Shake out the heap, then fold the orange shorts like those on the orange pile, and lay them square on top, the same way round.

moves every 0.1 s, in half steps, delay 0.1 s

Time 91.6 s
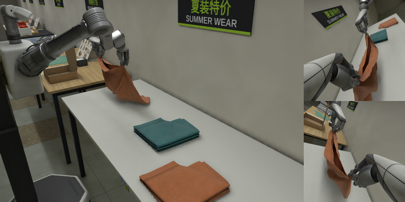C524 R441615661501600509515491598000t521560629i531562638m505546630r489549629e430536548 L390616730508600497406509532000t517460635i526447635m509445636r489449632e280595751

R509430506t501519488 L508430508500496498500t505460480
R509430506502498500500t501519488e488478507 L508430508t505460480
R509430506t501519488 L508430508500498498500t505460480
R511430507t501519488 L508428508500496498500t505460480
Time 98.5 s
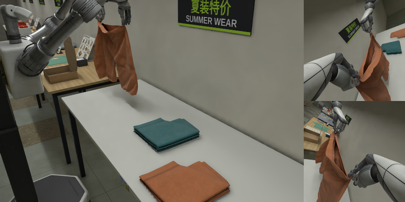C524 R449553666502599514510486599000t521560629i531562638m505546630r489549629e421521551 L396553736514599497404514523000t517460635i526447635m509445636r489449632e299563747

Rt501519488 Lt505460480
Rt501519488 Lt505460480
Rt501519488 Lt505460480
Rt501519488 Lt505460480
Rt501519488 Lt505460480
Rt501519488 Lt505460480
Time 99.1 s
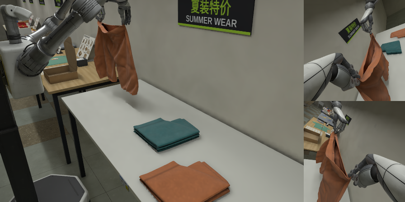C524 R449553666502599514510486599000t521560629i531562638m505546630r489549629e421521551 L396553736514599497404514523000t517460635i526447635m509445636r489449632e299563747

Rt501519488 Lt505460480
Rt501519488 Lt505460480
Rt501519488 Lt505460480
Rt501519488 Lt505460480
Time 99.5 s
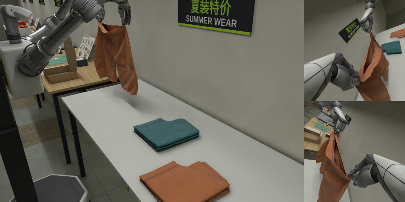C524 R449553666502599514510486599000t521560629i531562638m505546630r489549629e421521551 L396553736514599497404514523000t517460635i526447635m509445636r489449632e299563747

Rt501519488 Lt505460480
Rt501519488 Lt505460480
Rt501519488 Lt505460480
Rt501519488 Lt505460480
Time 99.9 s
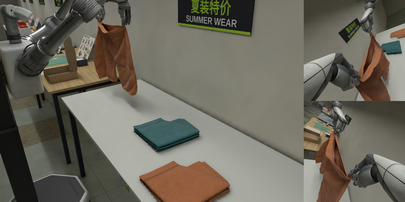C524 R449553666502599514510486599000t521560629i531562638m505546630r489549629e421521551 L396553736514599497404514523000t517460635i526447635m509445636r489449632e299563747

Rt501519488 Lt505460480
Rt501519488 Lt505460480
R503472503t501519488 L505472503t505460480
R523410516t501519488 L523408516t505460480
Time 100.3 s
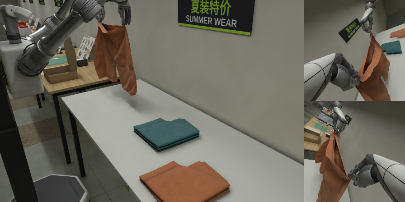C524 R449551666502599514510486599000t521560629i531562638m505546630r489549629e421521552 L397551737514599497404514523000t517460635i526447635m509445636r489449632e300562746

R531380522t501519488e488478581 L532380521t505460480
R520424511t501519488e489484559 L520422511t505460480
R493502494t501519488e499502504 L493502494t505460480
R462590472t501519488e513520441 L461590474t505460480e438570542
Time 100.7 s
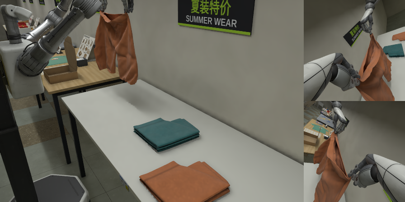C524 R454536670501599514510486599000t521560629i531562638m505546630r489549629e419518561 L402536740513599496404514524000t517460635i526447635m509445636r489449632e310550740

R439650456t501519488e515530407 L439650458t505460480e397606556
R441642458t501519488e513530423 L441642458t505460480
R465576475t501519488e508518467 L465578475t505460480
R504488499t501519488e503502513 L504488501t505460480
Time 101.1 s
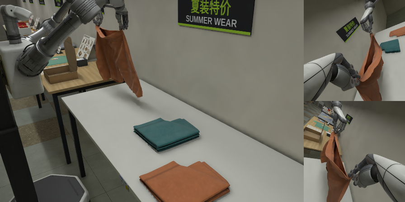C524 R444562663502599514510486599000t521560629i531562638m505546630r489549629e421522546 L391562733514599498404514523000t517460635i526447635m509445636r489449632e292567749

R541398525t501519488e500486564 L541396527t505460480
R561336542t501519488e503488608 L561336542t505460480
R547362533t501519488e505498600 L548362531t505460480
R520438511t501519488 L518434509t505460480
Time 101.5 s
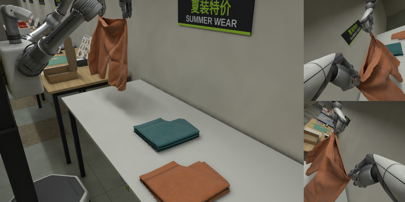C524 R454538670501599514509486599000t521560629i531562638m505546630r489549629e421521560 L401538740513599496404514524000t517460635i526447635m509445636r489449632e308551741

R485526486t501519488 L483524487t505460480
R451606465t501519488 L451606467t505460480
R435658455t501519488 L435656457t505460480
R447630464t501519488 L449628464t505460480
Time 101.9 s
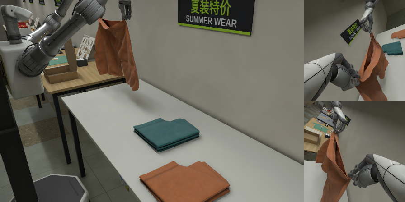C524 R447555664502599514510486599000t521560629i531562638m505546630r489549629e424526548 L394555735514599498404514523000t517460635i526447635m509445636r489449632e296564747

R476562481t501519488 L476562481t505460480
R513468505t501519488 L513468507t505460480
R546382528t501519489e495474575 L546380530t505460480e585422468
R562332541t501519488e485458616 L562330541t505460480e616380441
